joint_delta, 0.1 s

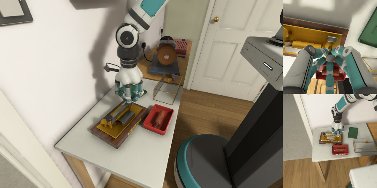R joints -18 48 93 0 39 168, 608 180 95, 0 0 -100, -87 -50 0, 24, tips 0 -20 146, 19 -6 147, 12 16 148, -12 16 147, -18 -5 148. Torso joints 720. Camera 447 606 443, 20 -78 -59, -96 -27 2

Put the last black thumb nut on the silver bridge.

R500500500500500499509t500496500i505498499m503505499r497504499l495497499
